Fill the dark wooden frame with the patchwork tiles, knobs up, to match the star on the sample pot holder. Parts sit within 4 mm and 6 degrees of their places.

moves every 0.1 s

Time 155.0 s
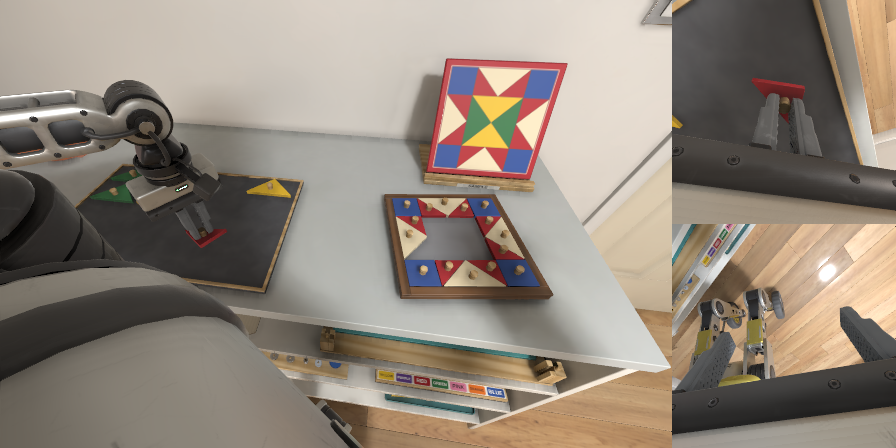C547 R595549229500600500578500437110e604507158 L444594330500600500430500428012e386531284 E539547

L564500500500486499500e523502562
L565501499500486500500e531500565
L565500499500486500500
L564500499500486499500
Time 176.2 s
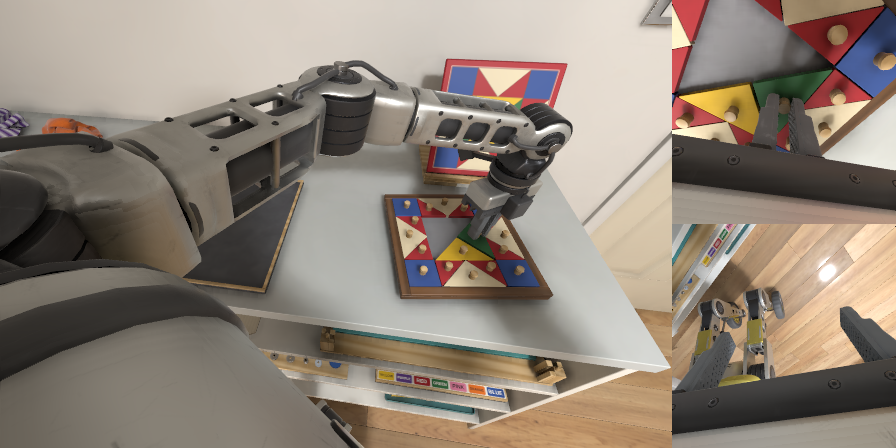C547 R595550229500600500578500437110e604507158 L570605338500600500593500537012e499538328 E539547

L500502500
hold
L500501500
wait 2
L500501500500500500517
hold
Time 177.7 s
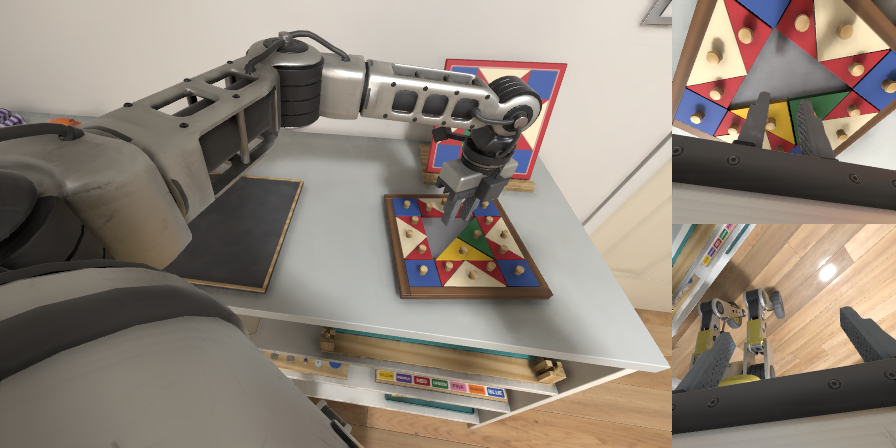C547 R595550229500600500578500437110e604507158 L553596341500600500593500537029e482533337 E539547

L436498511
L436500511500499501500
L435500511
L435500511e439495496
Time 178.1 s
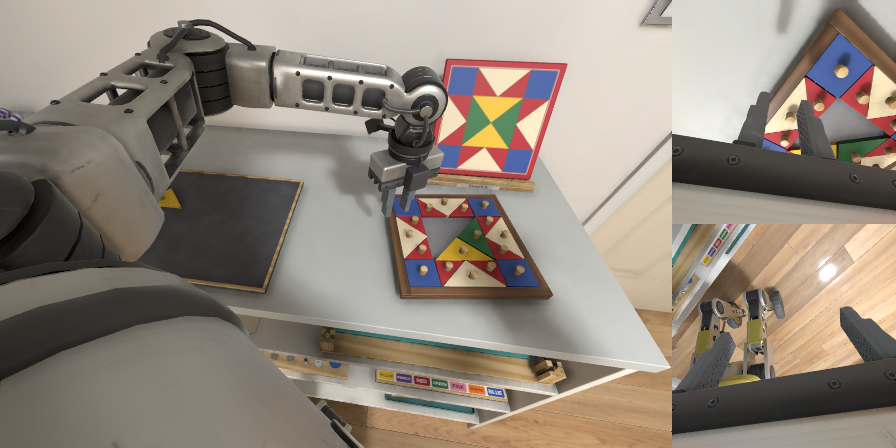C547 R595550229500600500578500437110e604507158 L525596346500600501593499538029e454532341 E539547

L436501511
L436501511
L436501511499499501500
L436500511
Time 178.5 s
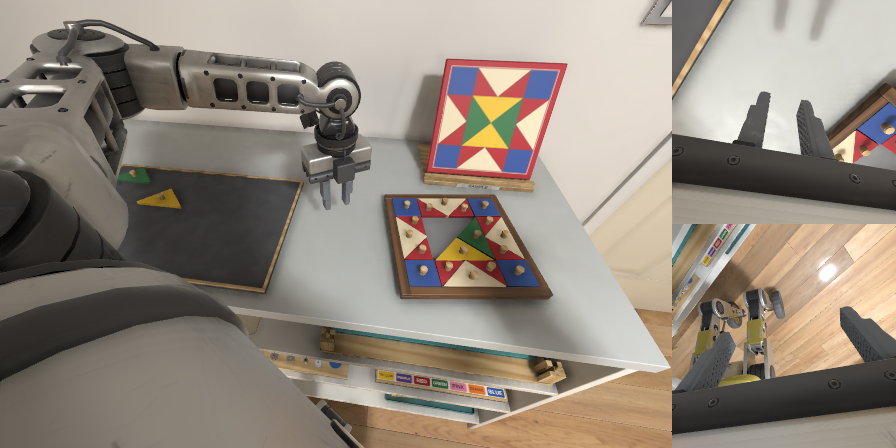C547 R595550229500600500578500437110e604507158 L497596351500600500592500538029e427531334 E539547

L437500511
L437500511
L437500511
L437500510500499500500
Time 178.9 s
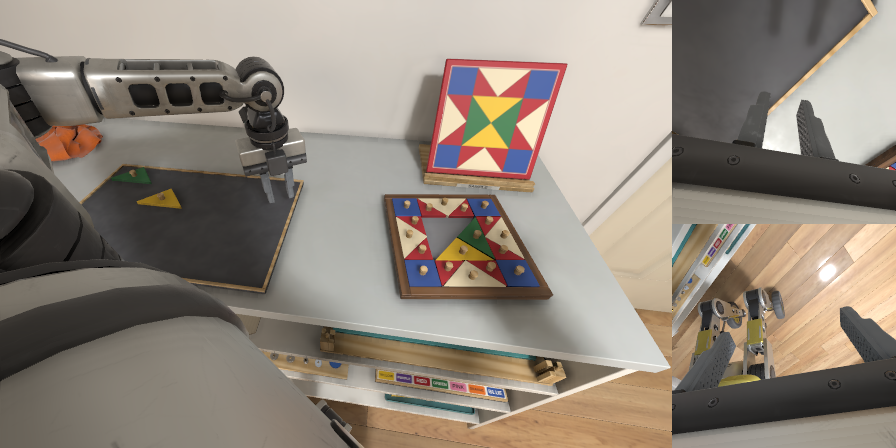C547 R595550229500600500578500437110e604507158 L468596356500600500592500538029e407531320 E539547

L437500511
L437500511
L437500511e480502470
Re500502500 L437500511e484504474
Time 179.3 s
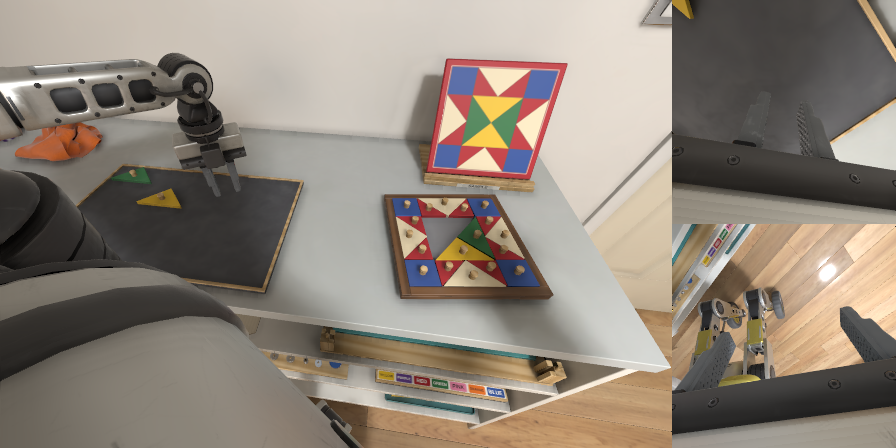C547 R595550229500600500578500437110e604507158 L444596360501600500592500539029e395531305 E539547

L437500511500499501500e489503477
L437501511
L441504510
L449506509
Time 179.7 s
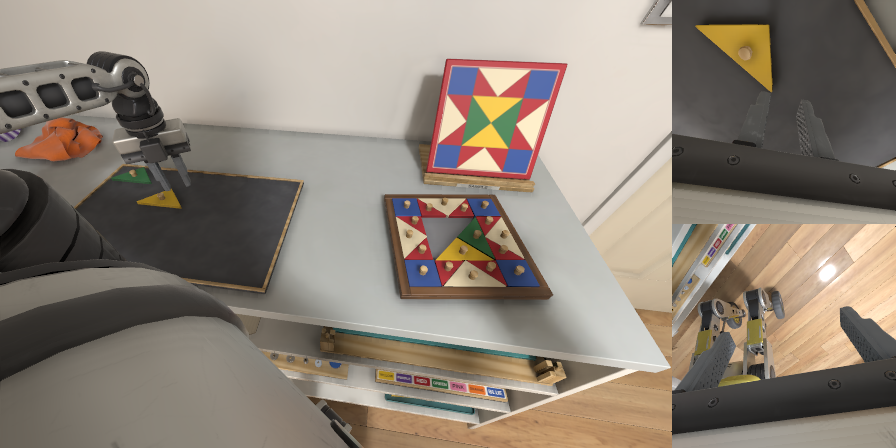C547 R595550229500600500578500437110e604507158 L412596365500600500592500540029e391532297 E539547

L463508507
L478510504
L489508502
L496504501
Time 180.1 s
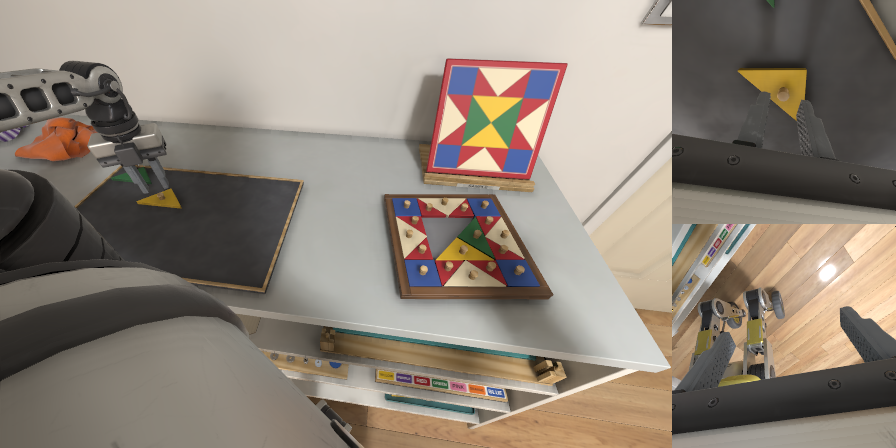C547 R595550229500600500578500437110e604507158 L401600367500600500592500540029e391531297 E539547

hold
hold
L501506500
L501511500e501503501
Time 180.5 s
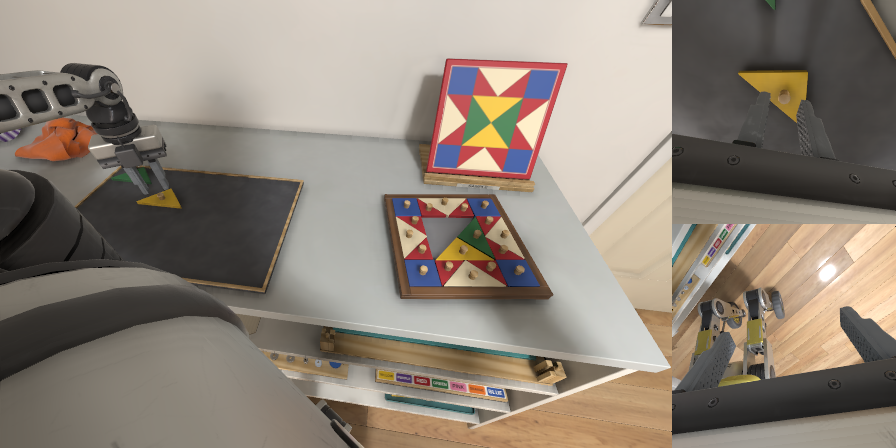C547 R595550229500600500578500437110e604507158 L401601367500600500592500540029e391531297 E539547

L501512500e502504503
L501510500
L500507500
L500504500
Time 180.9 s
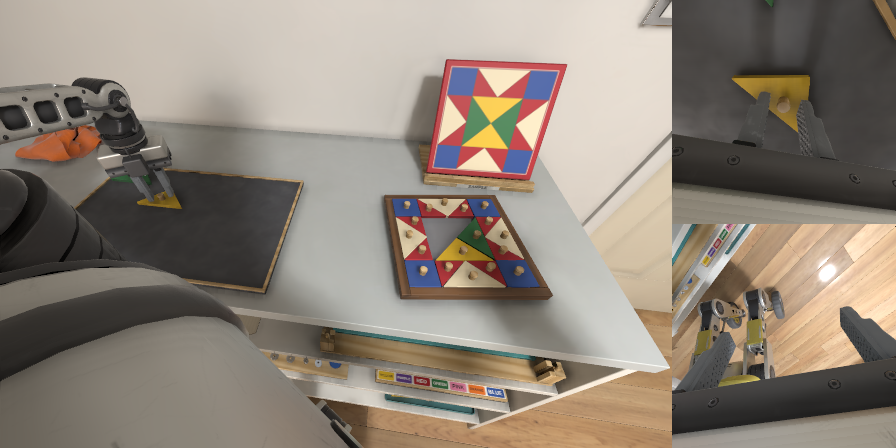C547 R595550229500600500578500437110e604507158 L401606367500600500592500540029e391533298 E539547

hold
L500500500
L500500500500500500471
hold
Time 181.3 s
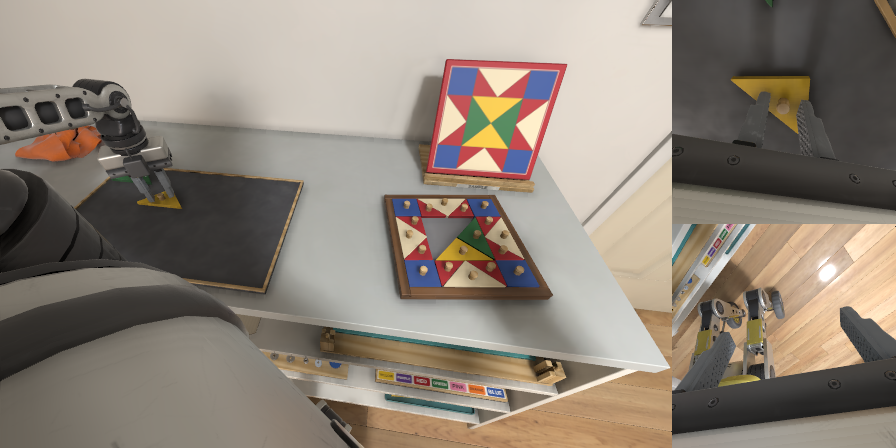C547 R595550229500600500578500437110e604507158 L401607367500600500592500540027e391533298 E539547

L500500500
hold
hold
hold
L501488500
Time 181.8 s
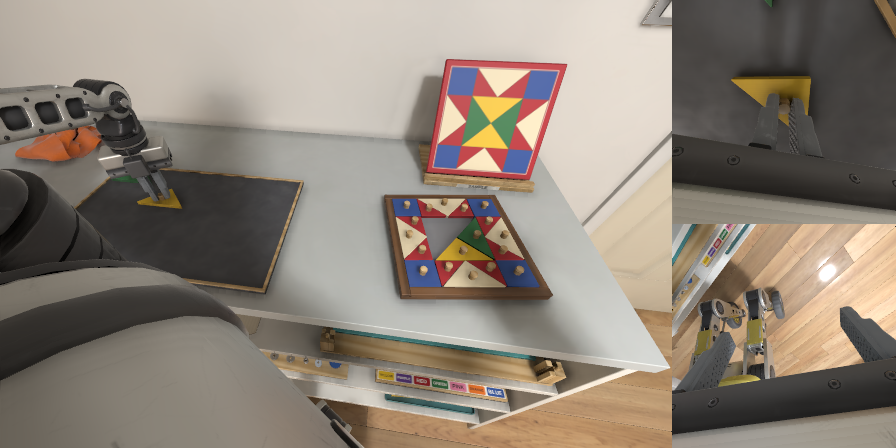C547 R595550229500600500578500437110e604507158 L401606367500600500592500540012e391532298 E539547

L506477499500503500500
L525475496500514500500
L545479495500524500500
L555487494499530500500e505502509
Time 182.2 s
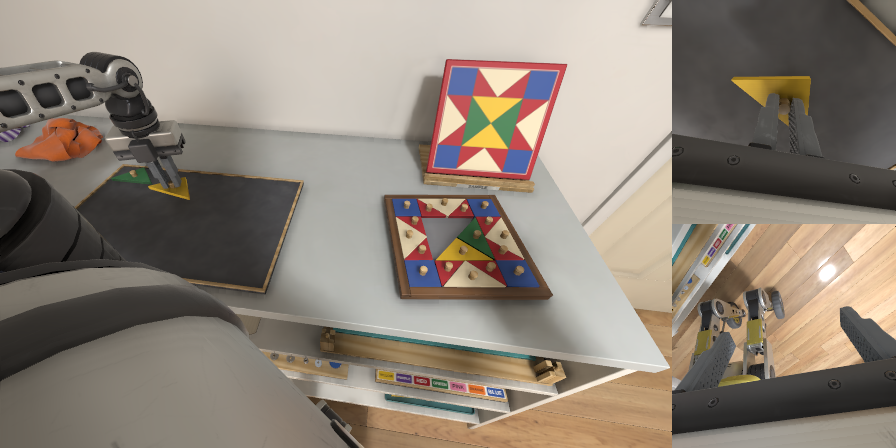C547 R595550229500600500578500437110e604507158 L415596365499600501599500515012e391531297 E539547

L559494493499532500500
L560498492499532500500
L561500492499533499500
L561500493500533499500
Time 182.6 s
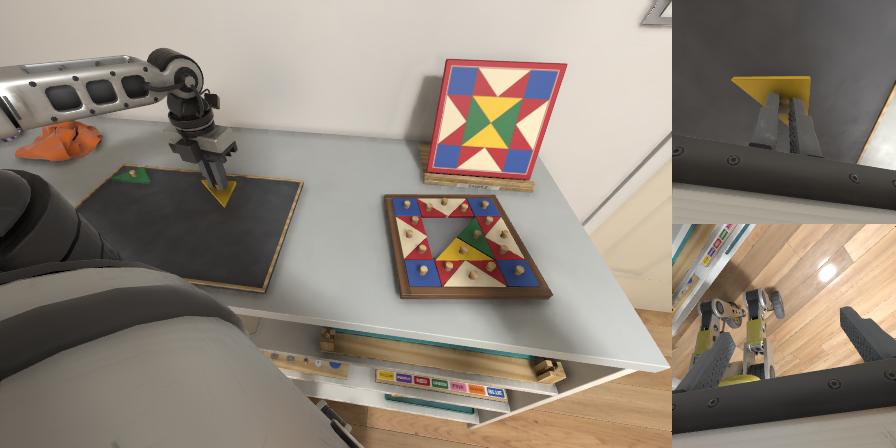C547 R595550229500600500578500437110e604507158 L442595362500600500594500465012e395531306 E539547

L560500493500533499500
L560500493500533499500
L561500492500532500500
L560500492500532500500
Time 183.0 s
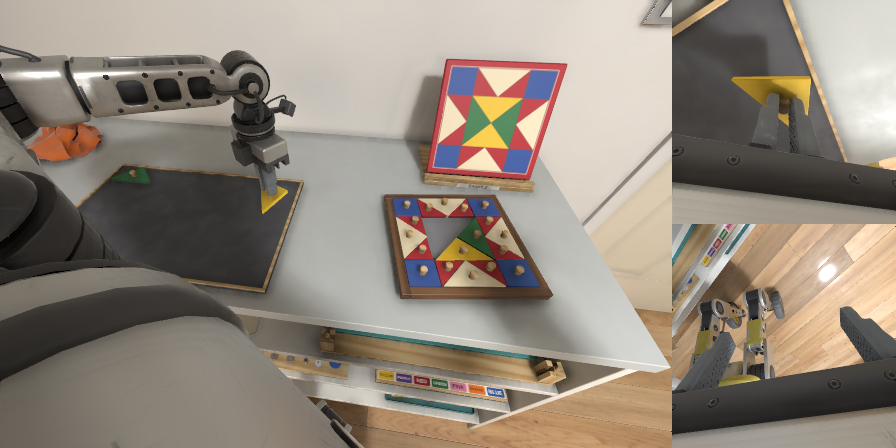C547 R595550229500600500578500437110e604507158 L466595359500600500569500428012e406531320 E539547

L560500493500533500500e537499532
L560500493500533499500e542498531
L561500493500532499500e546498528
L560500493500532500500e549499524
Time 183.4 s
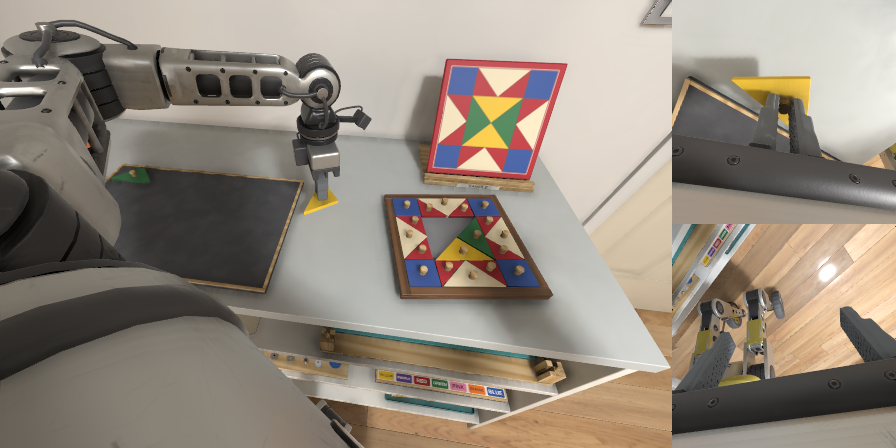C547 R595550229500600500578500437110e604507158 L496595356500600500519500402012e425531333 E539547

L560500492500533500500e552499520
L560500492500533499500e554500516
L560500493500532499500
L560500493500532500500
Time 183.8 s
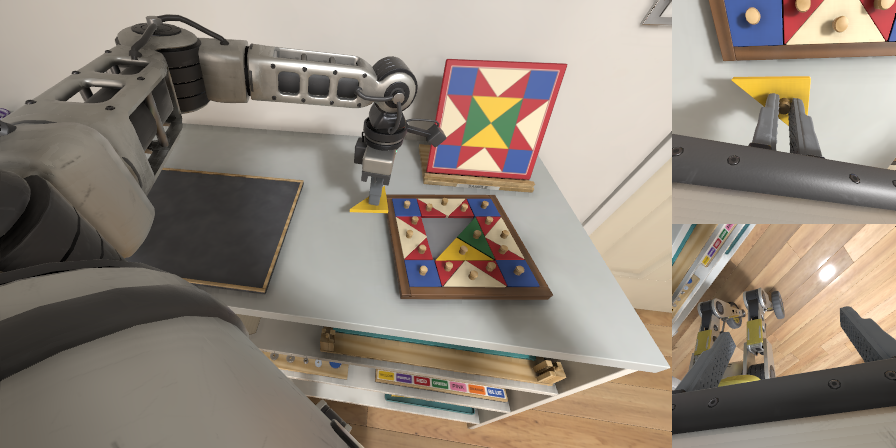C547 R595550229500600500578500437110e604507158 L523595352500600500468500405012e449531341 E539547

L560500492500533500500
L560501492500533499500
L559502493500532499500
L551504494500528499500
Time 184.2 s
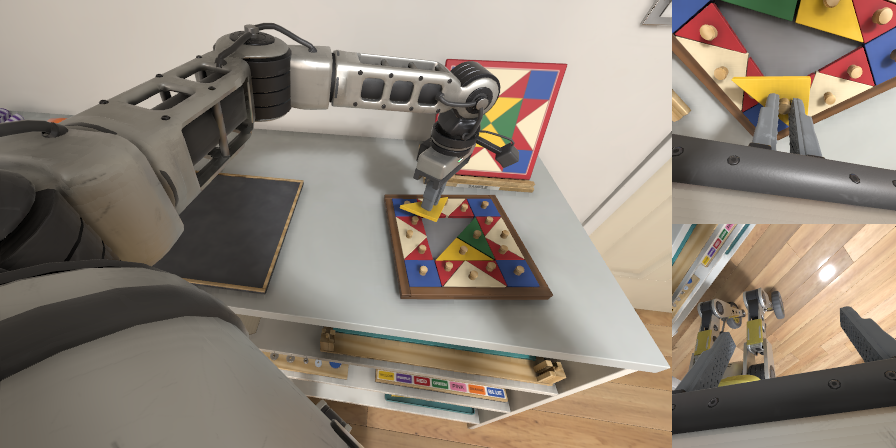C547 R595550229500600500578500437110e604507158 L549596349500600499427499432012e476533339 E539547

L541506495501522499500
L527508498501515500500
L515508500500508500500
L506505500500503499500
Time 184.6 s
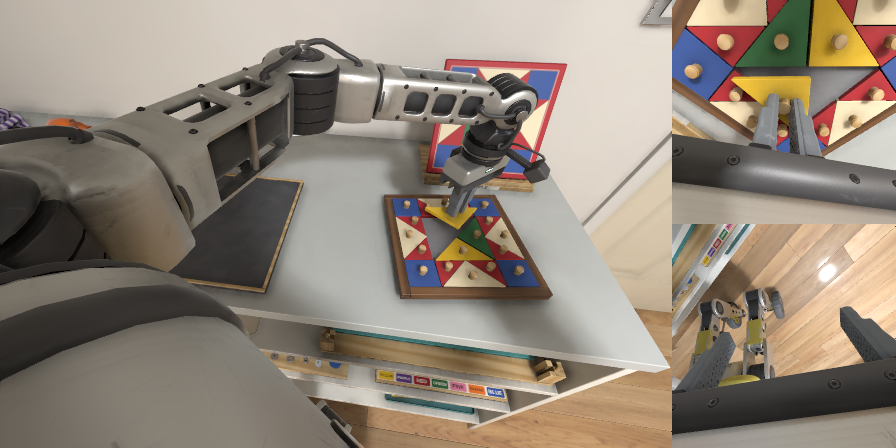C547 R595550229500600500578500437110e604507158 L560599348500600500415499448012e490535334 E539547

hold
hold
hold
L500506500
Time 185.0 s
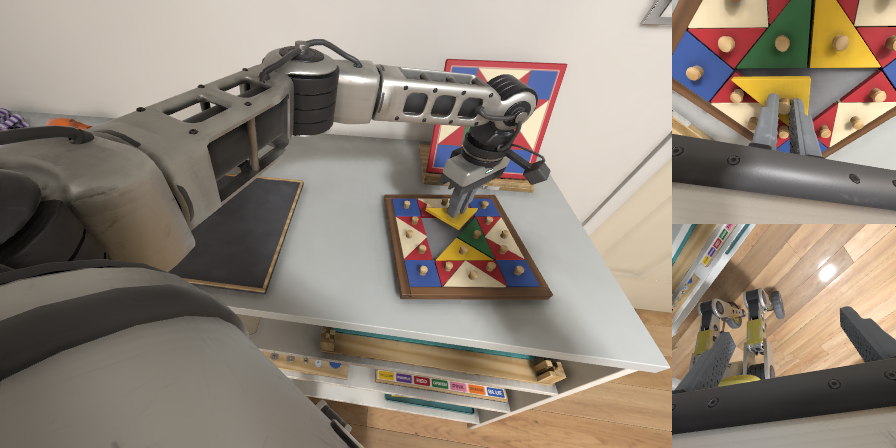C547 R595550229500600500578500437110e604507158 L560599348500600500415500448012e489535334 E539547

L500512500
L500512500
L501509500
L501507501
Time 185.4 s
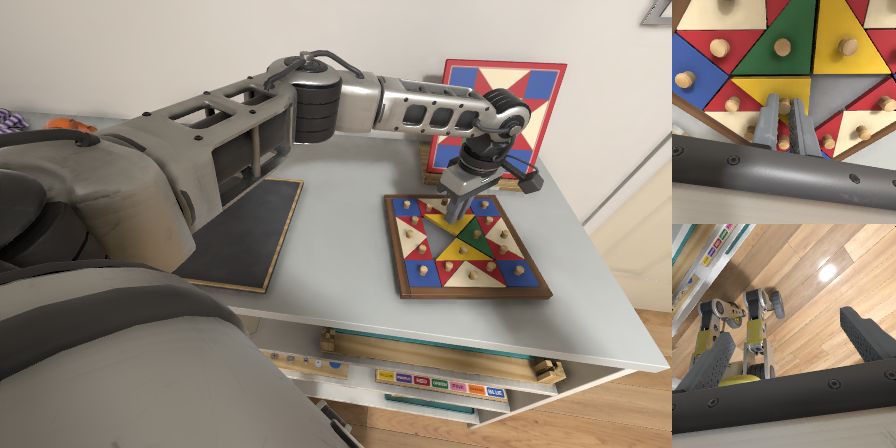C547 R595550229500600500578500437110e604507158 L560604348500600500415500448012e490538334 E539547

L501505502
L500503502
L500502500
L500501500
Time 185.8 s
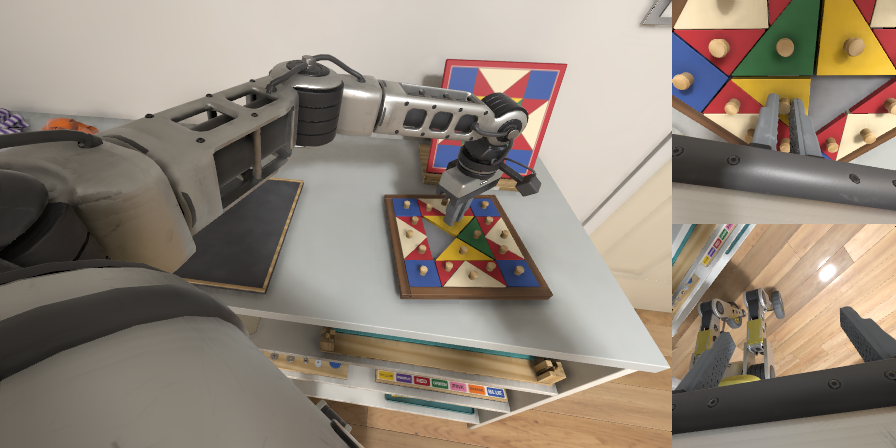C547 R595550229500600500578500437110e605507158 L560605348500600500415500448012e491539333 E539547

L500501500
hold
hold
L500501500500500501517
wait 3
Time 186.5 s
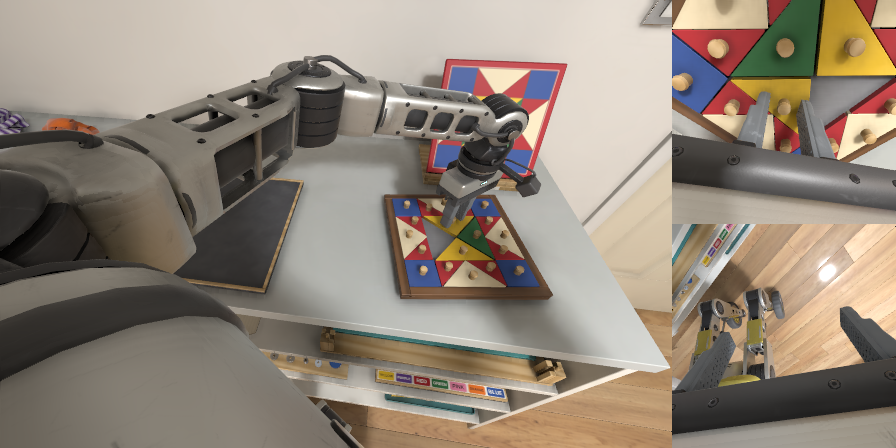C547 R595550229500600500578500437110e604507158 L560606348500600500415500448029e491539333 E539547

L498494500
L496483501
L483478504501499500500
L462481509501497501500
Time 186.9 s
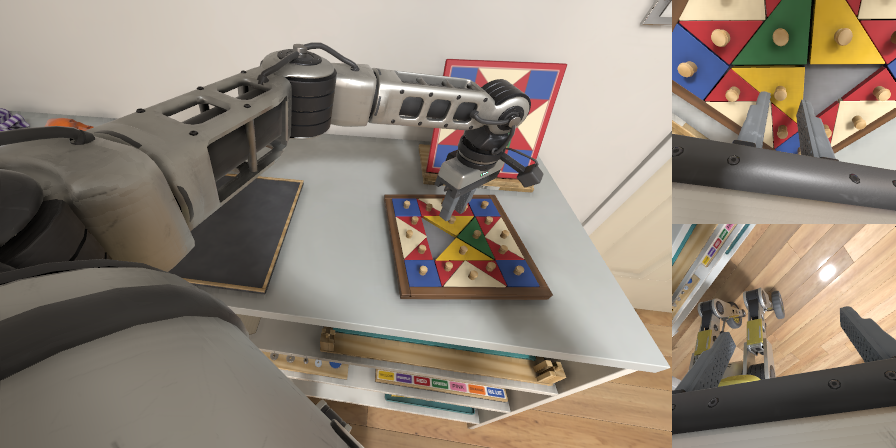C547 R595550229500600500578500437110e604507158 L557600349500600501415500447029e487535336 E539547

L446487513501497501500
L441493514502497501500
L440498513502496502500e445491508
L440500513501496502500
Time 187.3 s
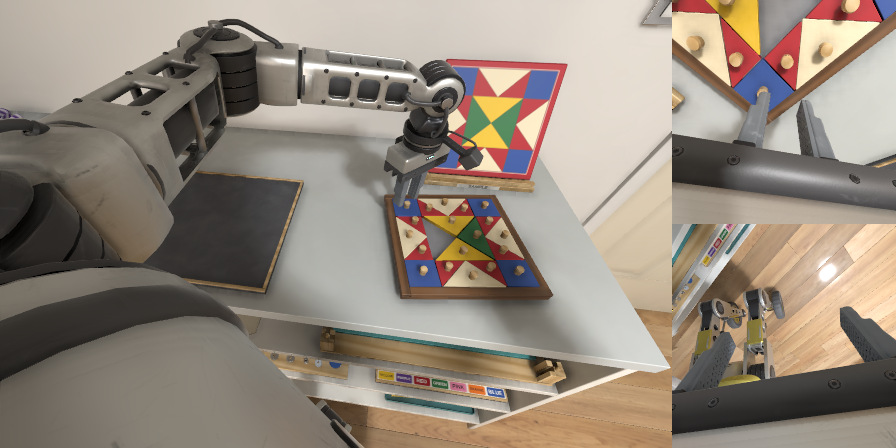C547 R595550229500600500578500437110e605507158 L535596354498600504417501444029e463531341 E539547

L439500514501496502500
L439500514502496502500
L439500513502497502500
L440500513502497502500
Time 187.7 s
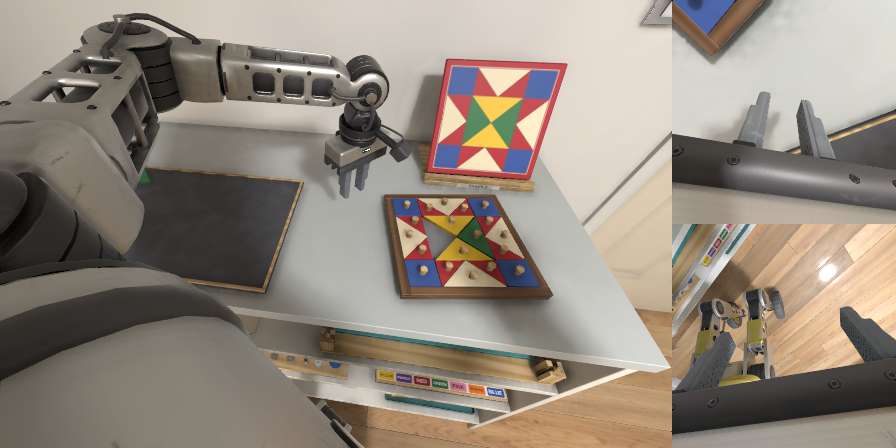C547 R595550229500600500578500437110e604507158 L505596360496600506421500438029e438530338 E539547

L440500514502496502500
L440500513501496502500
L440500513501496502500
L440500513502497502500
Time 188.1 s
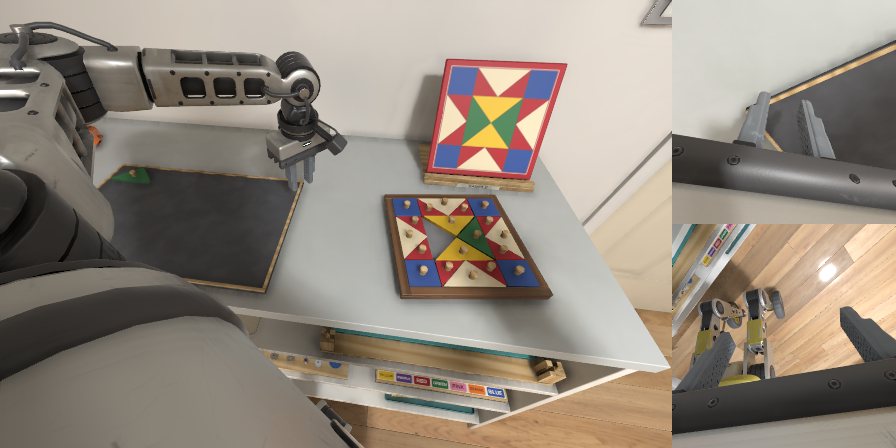C547 R595550229500600500578500437110e604507158 L478596366493599509425500434029e418531329 E539547

L440500514502497502500
L440500514502496502500
L440500513502496503500
L440500513501496503500
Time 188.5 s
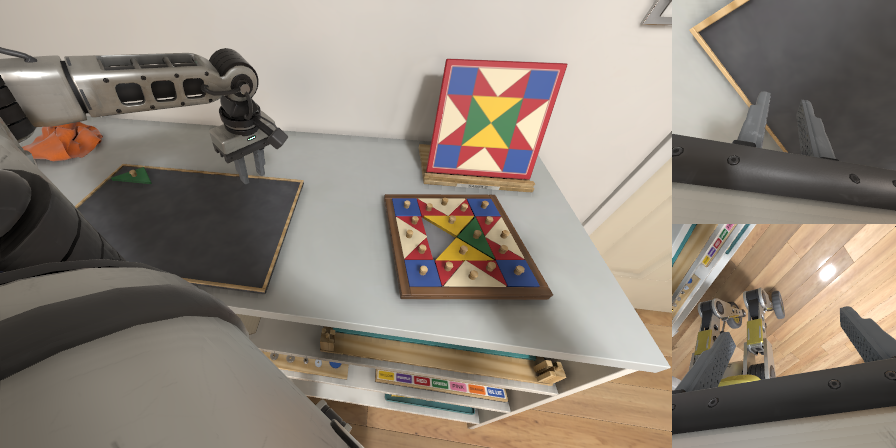C547 R595550229500600500578500437110e604507158 L451596372489599511429500430029e404531318 E539547

L440500513501496502500
L440500513502496502500
Re500500499 L440499513502497502500e487503482
L440499514502497502500e490504486
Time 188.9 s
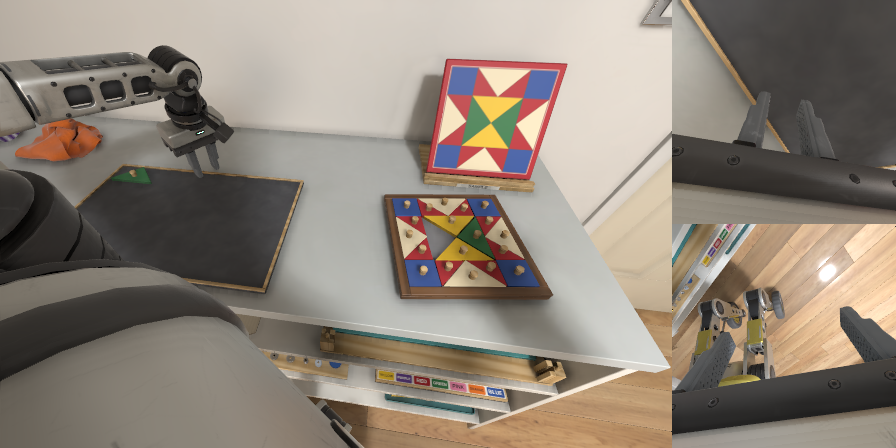C547 R595550229500600500578500437110e604507158 L427596377486598512432500426029e397532309 E539547

L440500514502496502500e493501489
L440500513502496502500e496500494
L440500513502496503500e499501498
L440502513502497503500
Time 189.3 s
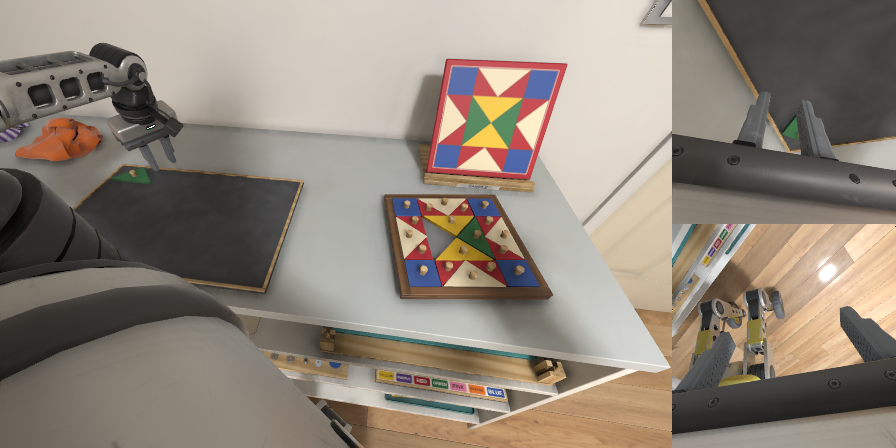C547 R595550229500600500578500437110e604507158 L400596383483598514437500423029e395532306 E539547

L445503512501497502500
L454505511501497502500
L467507508
L480509505501499501500
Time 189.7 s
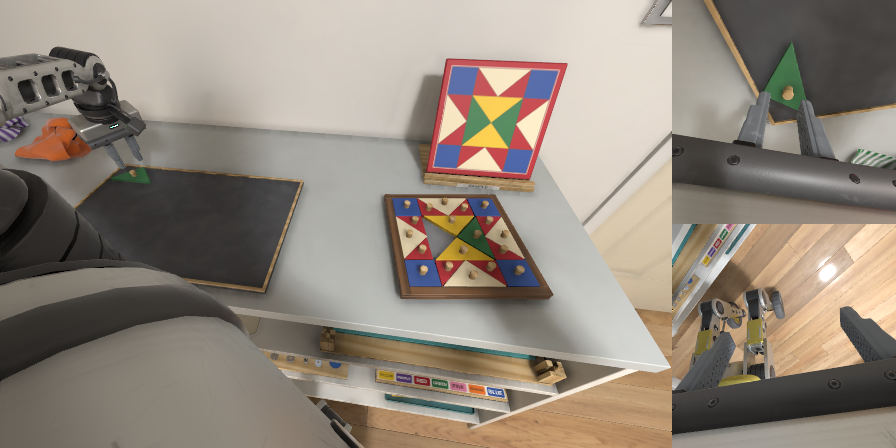C547 R595550229500600500578500437110e604507158 L376598388480597515440500420029e398532310 E539547

L491507504501499501500
L497503502
hold
hold
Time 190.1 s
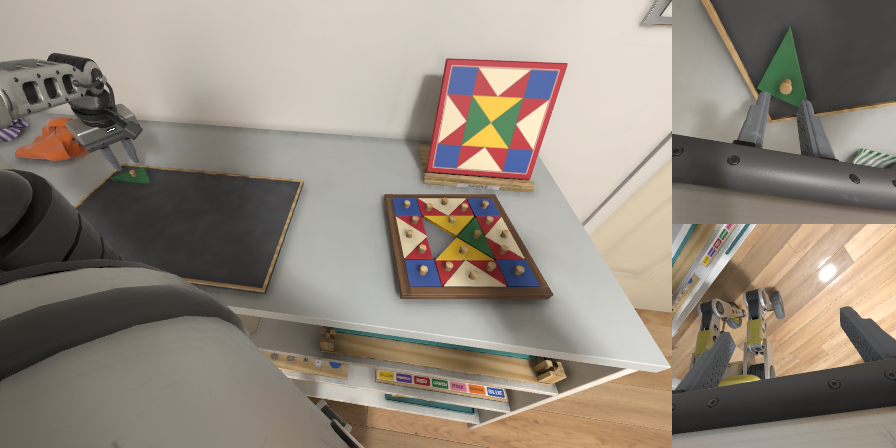C547 R595550229500600500578500437110e604507158 L373600389479597515441500419029e399532311 E539547

L501506500
L501512500
L501513500
L500510500
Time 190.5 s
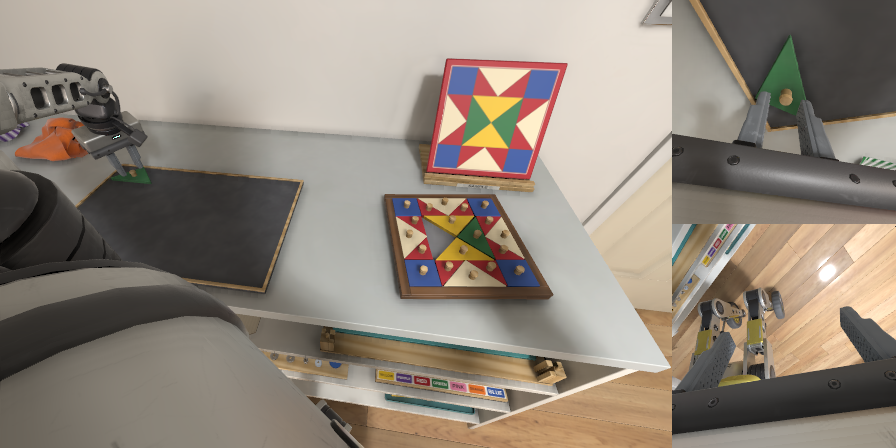C547 R595550229500600500578500437110e604507158 L374604389479597515441500419029e400532312 E539547

L500507500
hold
hold
L500501499500500500471
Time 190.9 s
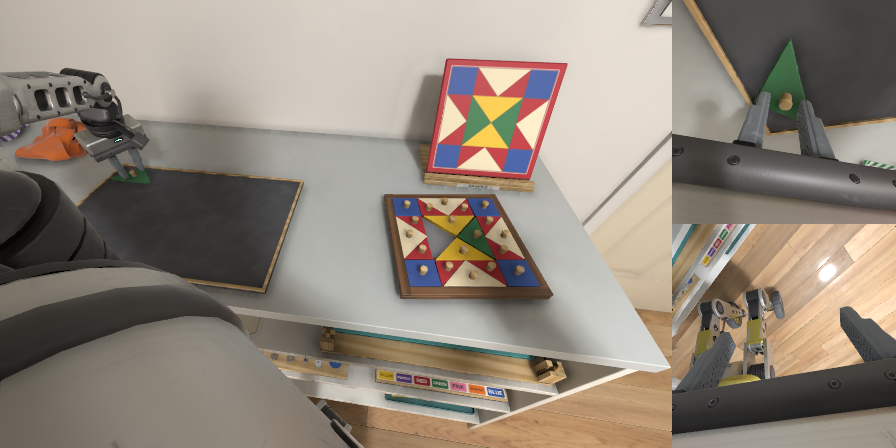C547 R595550229500600500578500437110e604507158 L374605389479597515441500419029e400532313 E539547

hold
L500500500
hold
hold
hold
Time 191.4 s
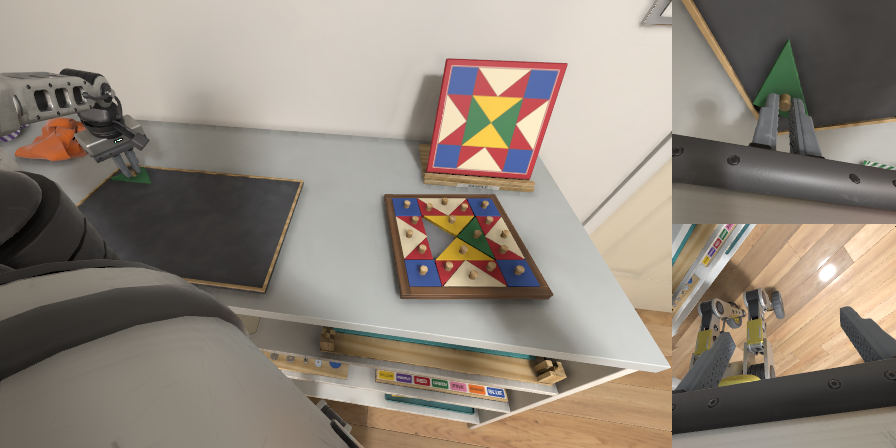C547 R595550229500600500578500437110e604507158 L374606389479597515441500419012e400532313 E539547

L502488500
L508476498500502500500
L526475492500506500500
L546479487500511500500e485501476
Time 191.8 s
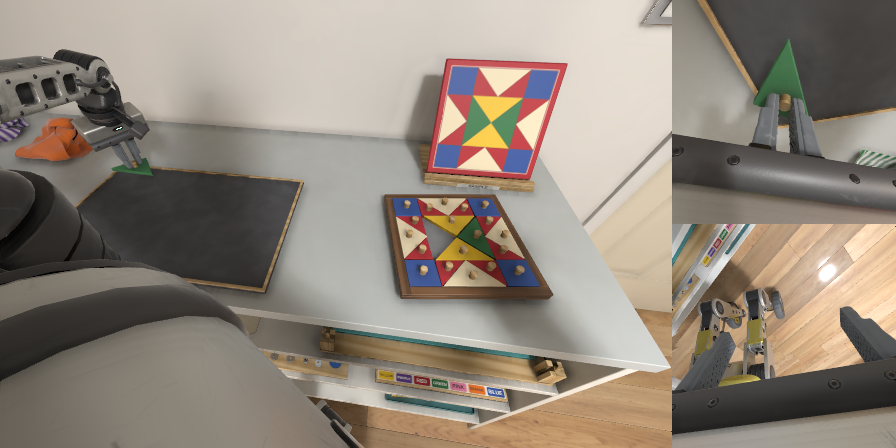C547 R595550229500600500578500437110e604507158 L382597387480596517436500424012e397532308 E539547

L557486485500513500500e488503480
L561494484500514499500e493503488
L562499483499514499500
L562501482499514500500
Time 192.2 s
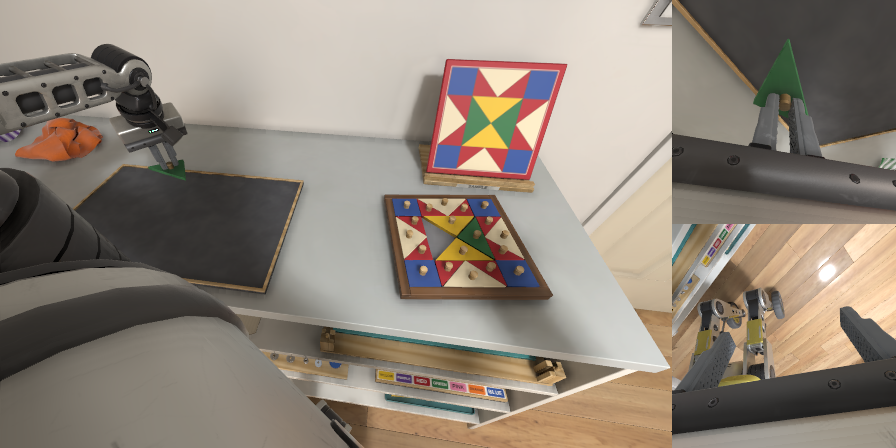C547 R595550229500600500578500437110e604507158 L409594379484596521421500439012e393533301 E539547

L563502482499515500500
L563501483499515499500
L563501482499514499500
L563501482499514499500
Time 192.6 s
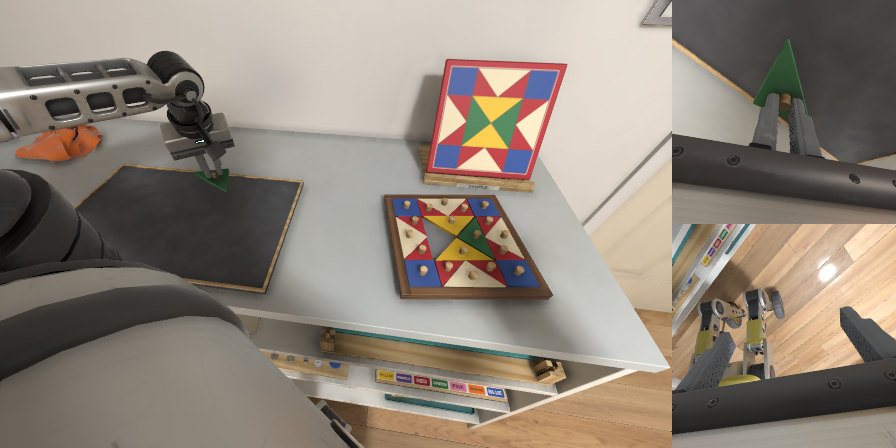C547 R595550229500600500578500437110e604507158 L436594372489596524409500458012e394531304 E539547

L563501483500515500500
L563501483500515500500
L562501482499514499500
L561500483499514499500
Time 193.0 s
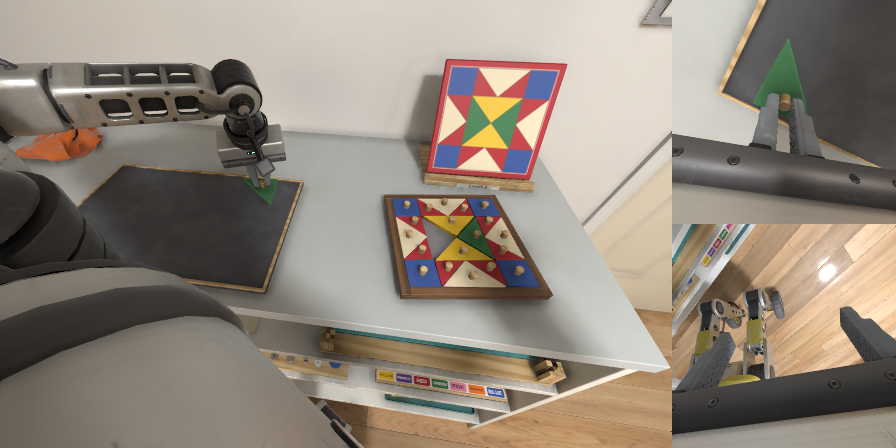C547 R595550229500600500578500437110e604507158 L464594364494597525402500479012e403531316 E539547

L562500483500515500500
Re500500501 L562501482500515500500e537497532
L562500482500514499500
L562499483500514499500
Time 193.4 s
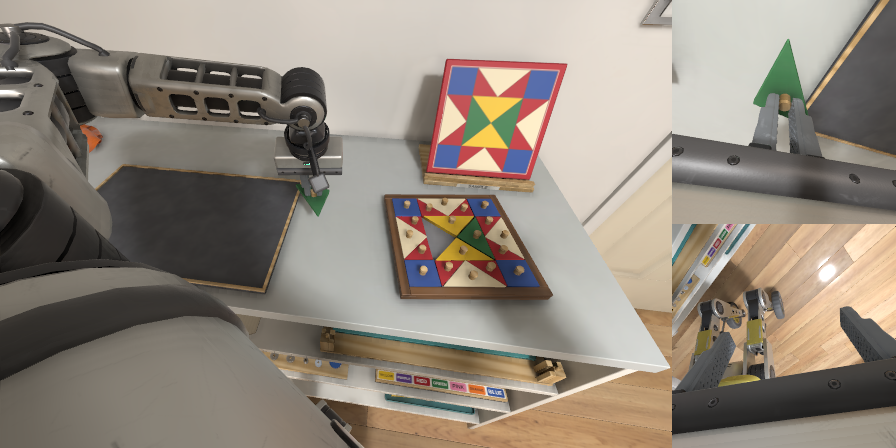C547 R595550229500600500578500437110e604507158 L492594356500596526400500501012e419531330 E539547

L561501482499514500500
L561501483500514500500
L562500482500515499500
L562500482500515499500e555499513
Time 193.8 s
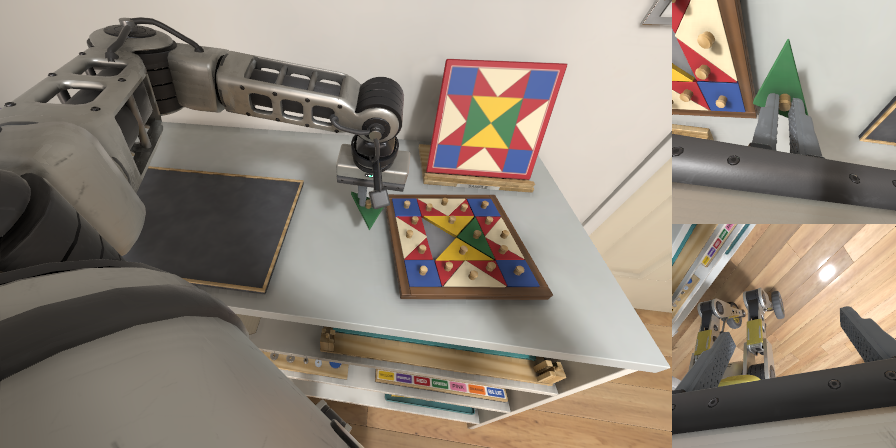C547 R595550229500600500578500437110e604507158 L520594349506597525403500524012e442531339 E539547

L561501482500514500500e556498507
L560501483500514500500e555500502
L553503485500513499500
L544506487500510499500
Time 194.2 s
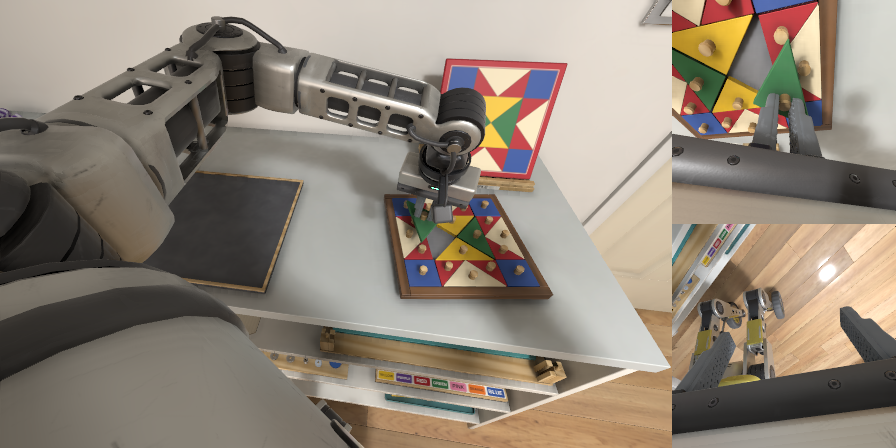C547 R595550229500600500578500437110e604507158 L544595342510597523409499542012e466531341 E539547

L529508491500507499500
L516508495500504499500
L506505499
hold
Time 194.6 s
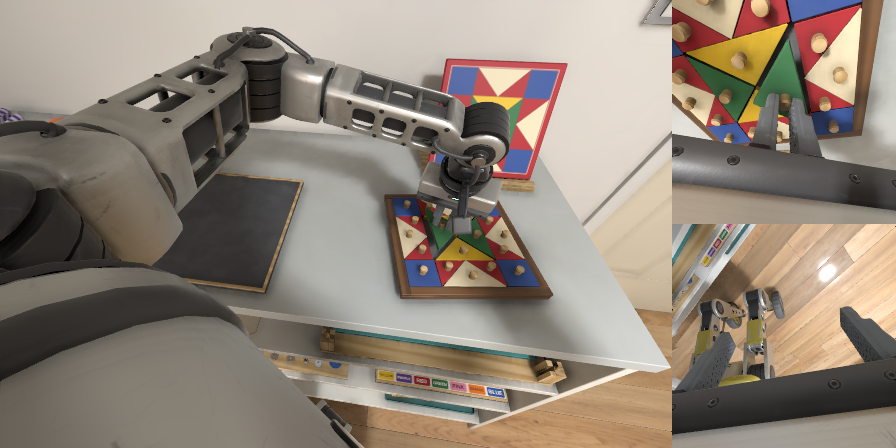C547 R595550229500600500578500437110e604507158 L551598340512597523412500547012e474533339 E539547

L500500500
hold
L500501500
L500506500
L500511499500501500500
L500512499
